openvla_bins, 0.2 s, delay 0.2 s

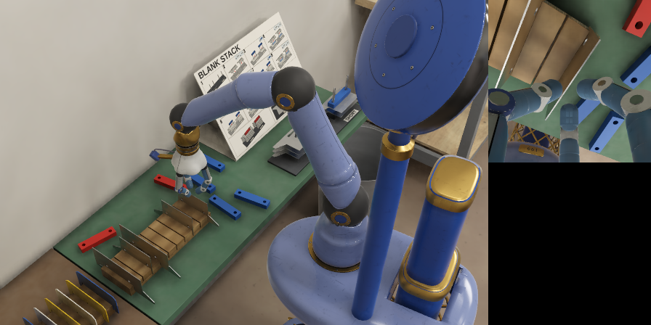R -141 71 1752, 1 72 70, 61 -56 56, 17, tips 0 -16 146, 14 8 147, -15 8 146. Base. Camera 1379, -1 -72 -70

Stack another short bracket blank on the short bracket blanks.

128 135 135 128 128 128 12 128 130 128 126 126 128 130 127 128 128 128 128
